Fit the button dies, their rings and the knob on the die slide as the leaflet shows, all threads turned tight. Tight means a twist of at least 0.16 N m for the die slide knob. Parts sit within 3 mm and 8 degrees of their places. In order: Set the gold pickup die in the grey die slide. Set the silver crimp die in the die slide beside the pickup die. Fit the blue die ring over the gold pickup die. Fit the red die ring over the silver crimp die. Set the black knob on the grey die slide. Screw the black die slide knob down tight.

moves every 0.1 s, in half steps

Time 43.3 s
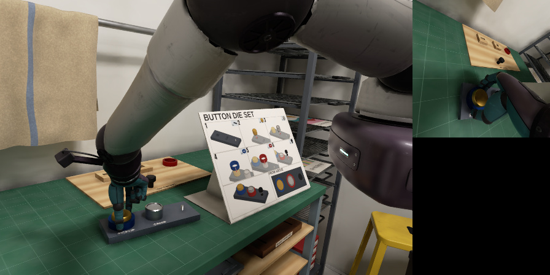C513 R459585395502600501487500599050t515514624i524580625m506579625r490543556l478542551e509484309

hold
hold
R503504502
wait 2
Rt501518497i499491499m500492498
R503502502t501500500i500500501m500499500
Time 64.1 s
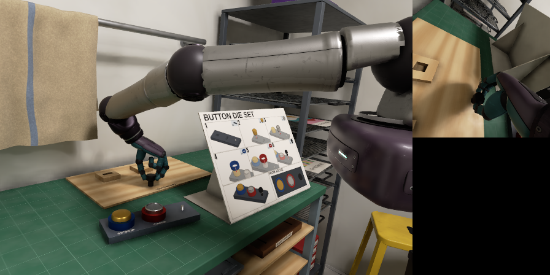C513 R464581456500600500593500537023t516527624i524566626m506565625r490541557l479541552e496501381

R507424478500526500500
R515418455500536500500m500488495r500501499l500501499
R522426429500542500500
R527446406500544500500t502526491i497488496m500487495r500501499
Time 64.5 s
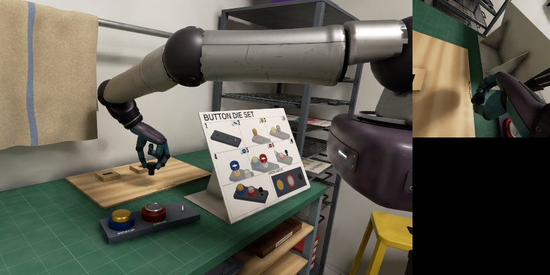C513 R465570451499600500598501522023t515527624i524566626m506565625r490542556l478542551e495493377

R531466392500546500500r500501499e486464418
R537484386500546500500t503529489i497486495m500486494
R544492386501548498500t503532488i498484495m500484493
R557496392498548499500t503533487
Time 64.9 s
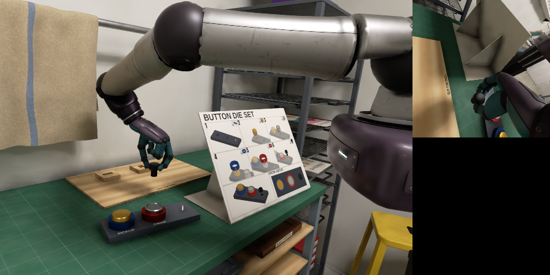C513 R471565434499600501600501497023t515528624i523566625m506565625r490543556l478542551e493487363

R570500402498548499500
R585504422498548499500i498483494
R597512441498546499500e503486454
R590530463498544499500e501500479
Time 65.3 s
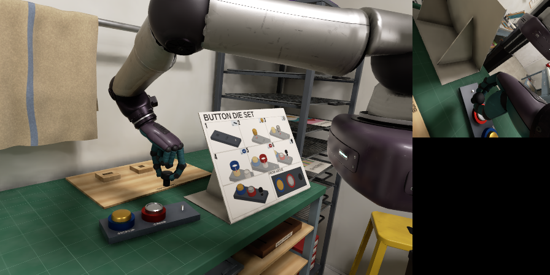C513 R482566420499600501596501471022t515528624i525565625m507565625r490543556l478542551e493482352

R573548478498538499500e499516497
R547554490498528499500
R525548497500518500500
R512532500
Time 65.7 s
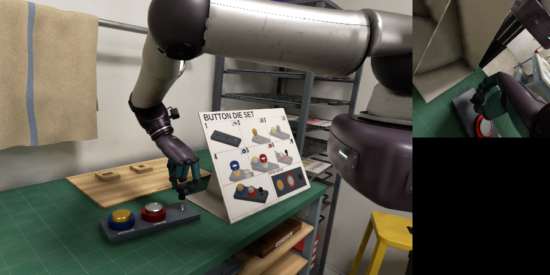C513 R491574417500600500589500455022t515528624i525565625m507565625r490543556l478542551e493485352

hold
R503506499t505533486
hold
hold
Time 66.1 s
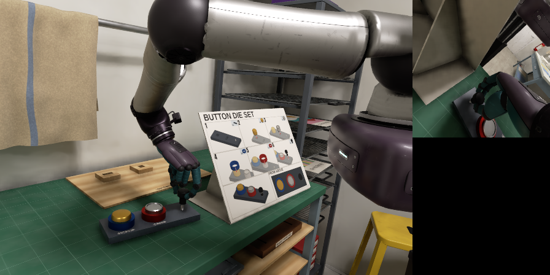C513 R492576417500600501589501454022t515528624i525565625m507565625r490543556l478542551e493486353

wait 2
R502500501
R502502504498500499500
R502506504
R502510504
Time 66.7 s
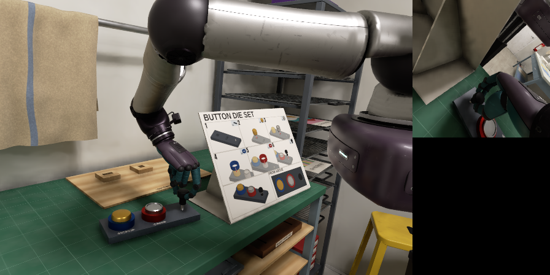C513 R492576417500600500589500454022t515528624i525566625m507565625r490543556l478542551e493486354

R502512501
R502512501
R502512501
R502512501499500502500
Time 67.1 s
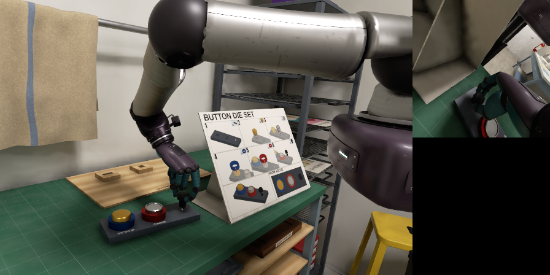C513 R492578418500600500589500454022t515528624i525566625m507565625r490543556l478542551e493487354

R502512501
hold
R502504501
R502498501
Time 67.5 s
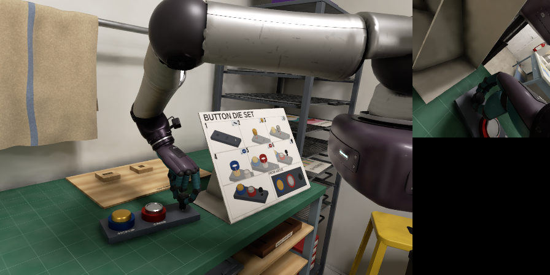C513 R492579418500600499589500454022t515528624i525566625m507565625r490543556l478542551e493488355

hold
Rt506532487i496483494m499483492
hold
hold
hold
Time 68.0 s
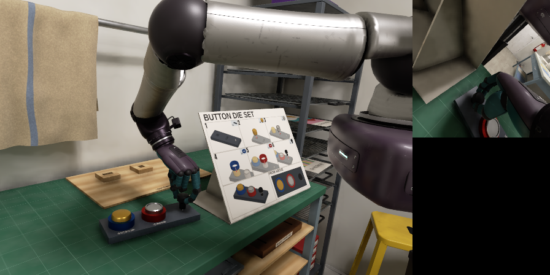C513 R492579417500600499589500454022t517528624i523566625m506565625r490543556l478542551e493487355

R502500501500510500500t502517495i499491498m500491497
R502500501503520499500t499500500i501500500m500500501
R502500501503528499500t499498500i500502500m500502500
R502500501500524500500t500496500i500504500m500504500
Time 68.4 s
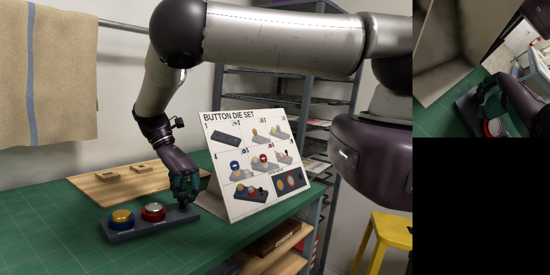C513 R492579418500600501584500445027t516526624i524568626m507567626r490543556l478542551e493487356

R502500501500490500500t500493500i499507500m500507499r500499502l500499502
R502500501500446500500m500507499r500499504e503508454
R503498499500404500500t499497500i500502500m500504500r500497505l501498506
R504498498500376500500m499500500r500499506l500499503
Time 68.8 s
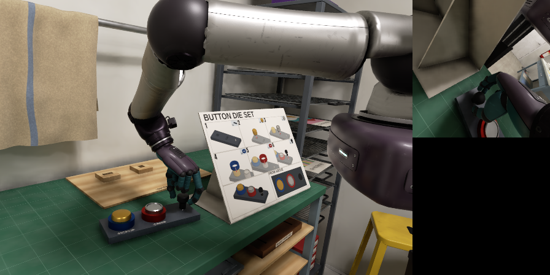C513 R492579418499600500596501471039t516520624i524574626m507574625r490540560l478540555e493488352

R504498498500362500500m500499500l501498504e523506367
R503498499501356498500t500506500i500494500m500495500r500500505l501499504
R503496499501362498500t500505500m500495500
R502496501502384497500i500494500m500495500
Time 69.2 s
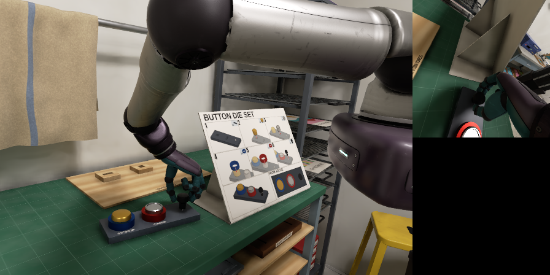C513 R492579417499600499590501543029t515525624i524569626m506569625r490540566l479539559e497487332

R502496501501448498500t500504500i500496500m500496500
R502498501503518499500t500505499i500495499m500497499r500500499
R501500503502582501500t501514496i499492497m500494497r500500497l500500498e477518566
R501500503500620500500t501517495i498490497m500492497
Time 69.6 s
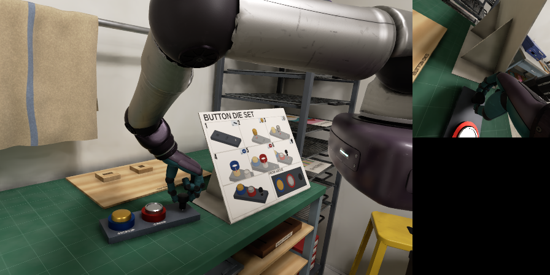C513 R492579417499600500593500536024t514528624i524567625m506567625r490540564l479539559e498487330

R503500502500638500500t503516495r500500497l501500497
R503498502498644499500t502513497i499492498m500493498e474504633
R504498500498636499500t501504499i500497499m500498499r500500501l500500501
R504498500497616501500t500499500i500501500m500501500
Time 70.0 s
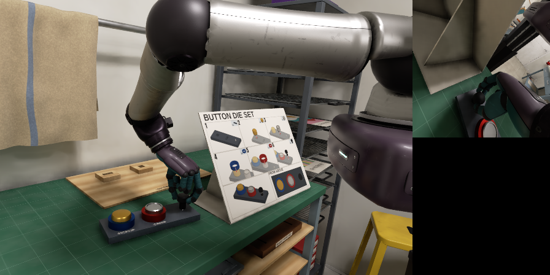C513 R492579418500600501593500464025t514527624i524567625m507567625r490540563l479539557e493488349

R503498499497552501500t500497500i500504500m500504500
R503498499497482501500t500497500i500504500m500504500e501504487
R503498499500418500500
R501498498500380500500
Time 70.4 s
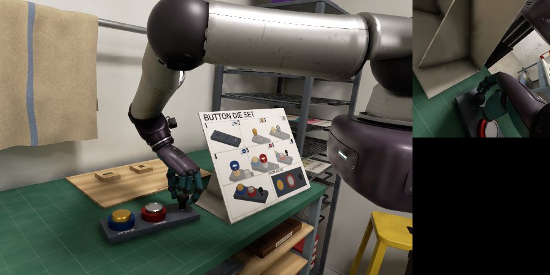C513 R492579418499600500596501471032t514524624i524571625m507571625r490540564l479539558e493488351

R501498498501362498500t501498500i500502500m500501500r500500501l500500501e522508369
R500498500501356498500t501504500i499495500m500496500r500500502
R502498501501364498500i499495500
R502496501501384498500
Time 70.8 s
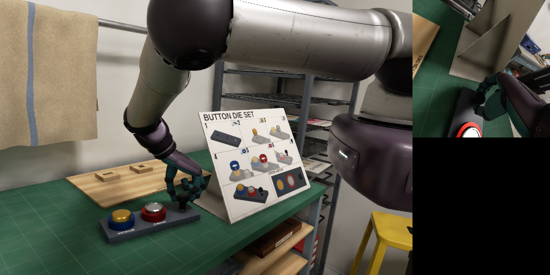C513 R492579418499600500590501543027t515526624i524568626m507568625r490540566l478539559e497488332

R502496501501448498500t501503500
R502498501501518498500t501515496i499492498m499494498r500501498l501500498e496510510
R501500503502582501500t502526491i498486496m499489495r500500497
R502500504500620500500m499489495l501500497
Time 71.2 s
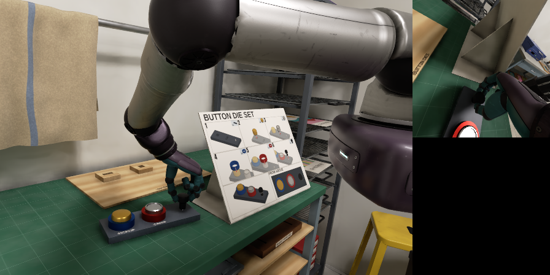C513 R492579417499600500593500537023t514529623i523568625m506567624r490540564l479539558e498487330

R503498502500638500500t503523492i498486496m500488496r500500497e467512626
R503498502498644499500t503516495i499490497m500492497
R504498500498636499500t501506498i500497499m500497499r500501500l500500501
R504498500497616501500t500499500i500501500m500501500r500500502
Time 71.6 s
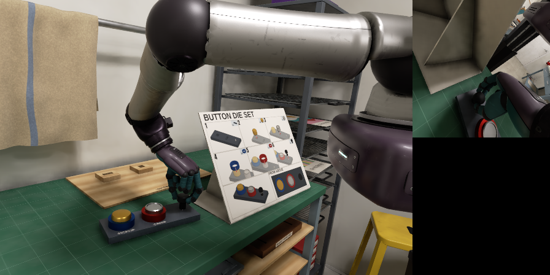C513 R492579418500600501593500464024t514528624i524567625m506567624r490541562l479539557e493488349

R503498499497552501500t500497500i500504500m500504500e496500547
R503498499497482501500i500504500m500504500
R503500499500418500500
R503500499500380500500m500501500
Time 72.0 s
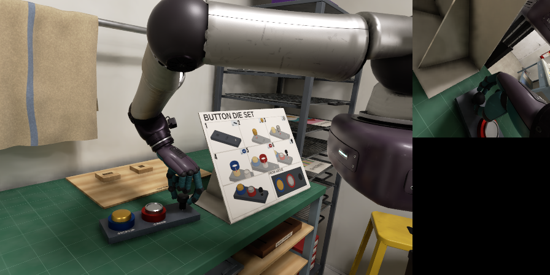C513 R492579418500600500596501471031t514525624i524571625m506571624r490540564l479539557e493488351

R503498499500362500500e523506370
R500496500501356498500t501498501i500496500m500497501r500500502l500500502
R502496501501364498500
R502496501501384498500i500496500m500496501
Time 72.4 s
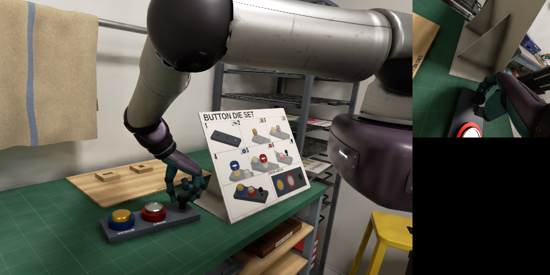C513 R492579418499600499590501543030t514523624i524568625m506569625r490540566l479539559e497488332

R502496501501448498500t501503500i500499500m500499500
R502498501503518499500t502514497i499495499m500495498r500500499l500500499
R502500501503582499500t502524493i498490497m500491496r500500497l501500497e476520563
R502500501500620500500t502522493i498489497m500490496
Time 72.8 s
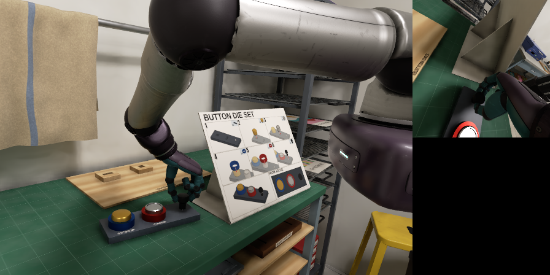C513 R492579417500600501593500537023t514529624i524567625m506567625r491540564l479539557e498487330

R503500502500638500500t503518494i499490497m500492496r500500497
R503498502499644502500t502514496i499492498m500493498l500500499e472504634
R503498502498636499500t501505499i500497499m500498499r500500501l500500501
R504498500497616501500t500499500i500501500m500501500
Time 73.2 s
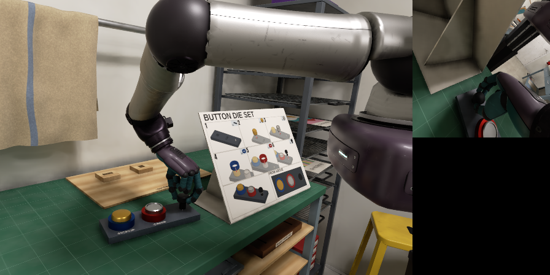C513 R492579418500600501593501464024t514527624i524567625m506567624r491540563l479539557e493489348

R503498499497552501500t500497500i500504500m500503500
R503498499497482501500t501497500i499504500m500504500e500504488
R503498499500418500500t501498500
R503500499500382500500
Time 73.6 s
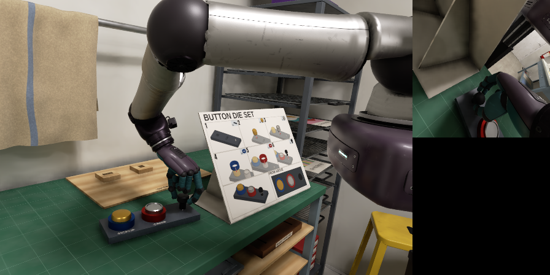C513 R492579418499600500596501471032t514524624i523571625m506571624r491540564l479539557e493488351

R501498498500364500500t500498500i500501500r500500501l500500501e522506372
R500498500501358498500t501504501i501497501m500497501r499500502l500500502
R502496501501364498500t501504501
R502496501501384498500i500496500m500496500
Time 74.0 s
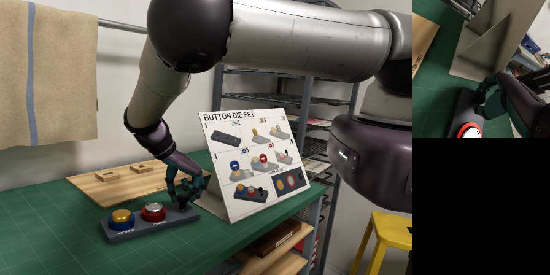C513 R492580418499600500590501543028t515526625i524569626m506569625r490540566l479539559e497488332

R502496501501448498500t500502500m500499500e517500451
R502498501501518498500t500508498i499496499m500497499r500500499l500500499
R502500501501582498500t501514496i499493498m500495498r500500497l501500497
R502500504500618500500t501512496i499494498
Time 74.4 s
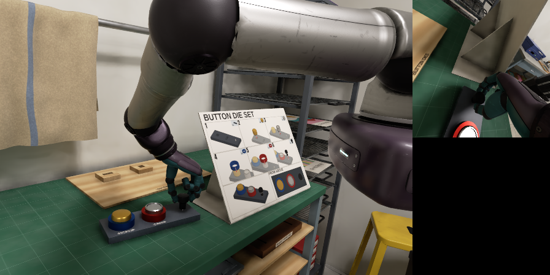C513 R492579417500600500593500536024t514528624i524568625m506568625r490540564l479539558e498489330

R503498502500636500500t502509498i499495499m500496499r500500497e467506626
R503498502500642500500t502507498i500496499m500497499l500500499
R504498500500636500500t501503500i500499500m500499500r500500501l500500501
R504498500497620501500t500499500i500501500m500501500e489494607
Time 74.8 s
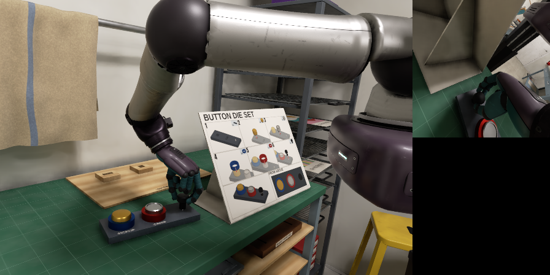C513 R492579418500600501593501464026t514527624i524567625m506568625r490540563l479539557e493489348

R503498499497584501500t500497500i500504500m500504500
R502498501497548501500t501497500i500505500m500505500
Rt501498500i500503500m500503500
hold
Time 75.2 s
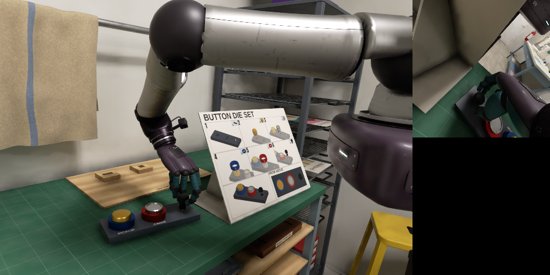C513 R492579418500600500580500440033t514524624i524572625m506572625r490540564l479539557e493488357

R503498499500504500500t500498500r500500501l500500501
Rt501498500r500500502
Rt501498500m500501500l500500502
Ri500501500
Rt500499500
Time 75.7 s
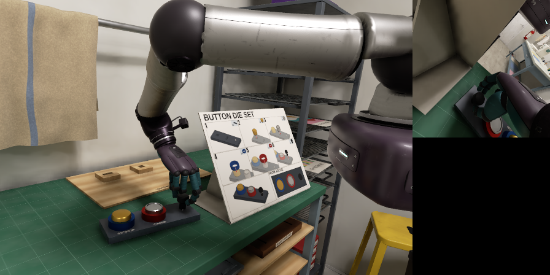C513 R492579418500600500579500439036t515522624i524573625m506573625r490540566l478539560e493488358

hold
hold
R502500501499466502500
R502500501499432502500
R502500501499396502500
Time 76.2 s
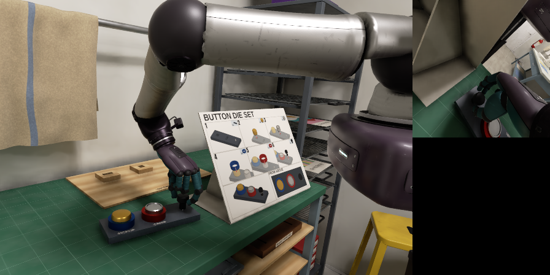C513 R492579418499600500590501456036t515521624i524573625m506573625r490540566l478539560e493488355

R501498498500374500500e513510387
R500498500500362500500
R500498500501356498500t500505500i500496500m500496500e531504366
R502496501503364499500
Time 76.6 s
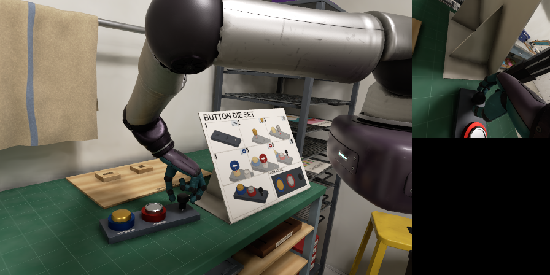C513 R492580418499600499596501526033t515523624i524571625m506571625r490540566l478539560e496489337

R502496501503384499500t500505500i500496500m500496500
R502496501503448499500t500504500i500496500m500496500
R502498501501518498500t500505499i499498500m500498500e495510511
R501500503501582498500t501517495i499492498m500493497r500501498l501500498
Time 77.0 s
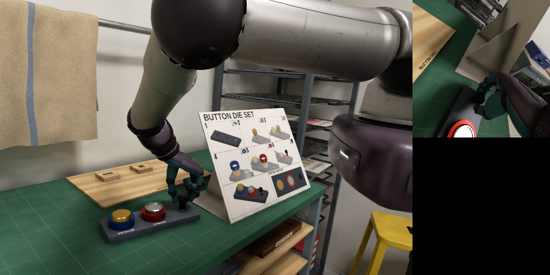C513 R492579417499600500587501549026t515527624i524568625m506568625r490540566l478539560e499487327

R502500504500618500500t503527490i498487496m499488495r500500497
R503498502500636500500t503523492i498488497m499489496l501501497e467510626
R504498500498642499500t503516495i499492498m500492497r500500498
R504498500498636499500t501505499i500497499m500498499r500500501l500500501
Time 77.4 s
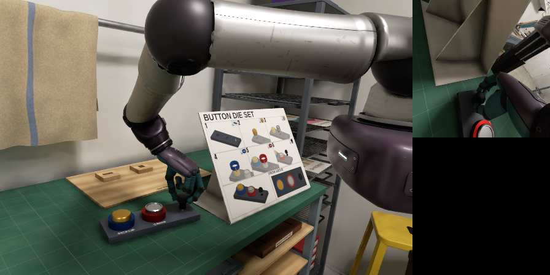C513 R492580418499600501598501481023t514529624i524567625m506567624r490540563l479540556e494489344

R504498500497616501500t500499500i500501500m501502500e488496604
R503498499497552501500t500497500i500504500m500504500
R503498499497482501500t500497500i500504500m500504500
R503498499500420500500
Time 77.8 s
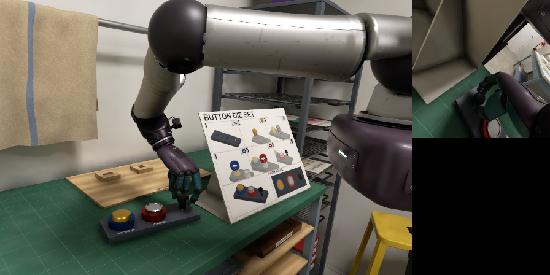C513 R492580418499600500591500458031t514525624i524571625m506571624r490540564l479539558e493489354

R501498498500382500500i500501500m500501500e514508393
R501498498500364500500t501498500r500500501
R500498500500358500500t501503501i500496501m500496501r500500502l500500501e531500366
R502496501501364498500
